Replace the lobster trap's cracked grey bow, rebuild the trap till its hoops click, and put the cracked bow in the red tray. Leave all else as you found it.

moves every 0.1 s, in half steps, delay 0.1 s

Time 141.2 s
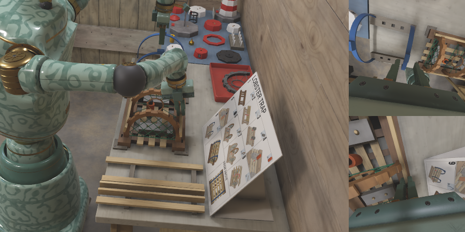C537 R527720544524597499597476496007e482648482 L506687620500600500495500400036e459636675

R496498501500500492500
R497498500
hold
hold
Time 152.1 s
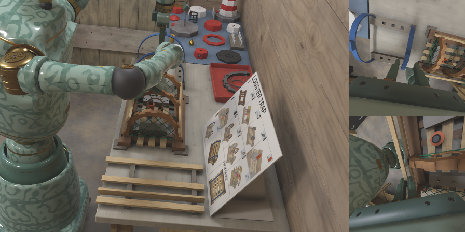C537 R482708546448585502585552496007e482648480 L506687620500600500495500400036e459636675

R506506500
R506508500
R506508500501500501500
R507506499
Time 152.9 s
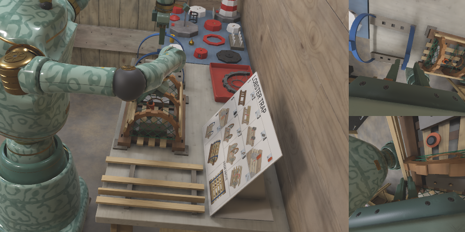C537 R484711546446584503584554497007e482650481 L506687620500600500495500400036e459636675

R503504500501500521500
R503502500501500518500
R503502500501500513500
R503502500
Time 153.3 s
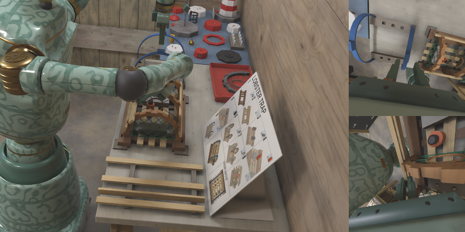C537 R485711546435576503576565497007e483653485 L506688620500600500495500400036e459636675

hold
hold
R500500500500500500500
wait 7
R500500500500500500513
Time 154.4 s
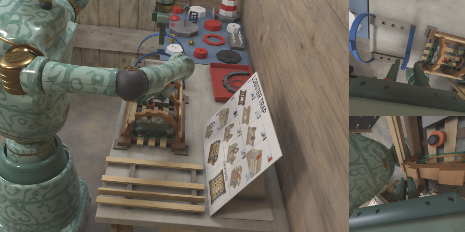C537 R485711546433574503574567497007e483653486 L506687620500600500495500400036e459636675

hold
hold
R497498500
R497496500
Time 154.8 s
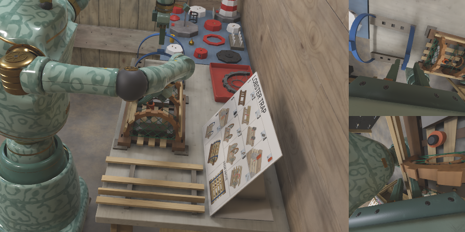C537 R485711546433574503574567497020e483654486 L506688620500600500495500400036e459636675

R510486499
R527472496
R537448498
R538426497500502497500
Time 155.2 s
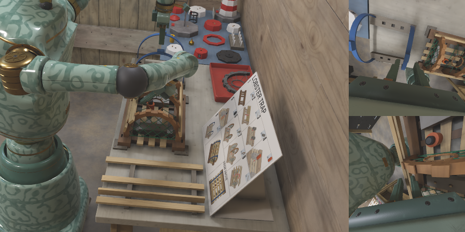C537 R488707546433574503574567497020e483652487 L506688620500600500495500400036e459636675

R530426479499510493500
R522442454499522490500
R511468437499530487500
R503488431497534486500
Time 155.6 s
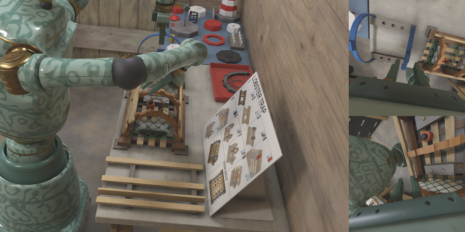C537 R495694540438578510577563488020e481643483 L506688620500600500495500400036e459636675

R497498431495534486500
R497502431493534484500
R497502431493534484500
R497502428495534486500
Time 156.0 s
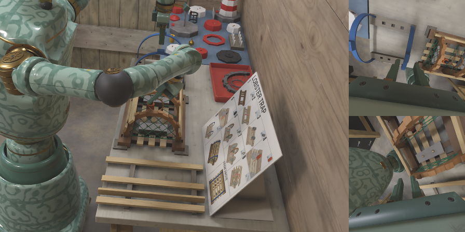C537 R494694525451585521578553467020e474642462 L506688620500600500495500400036e459636675

R497502428493534487500
R497502428490534487516
R497500428489534488500
R496502426489536488500
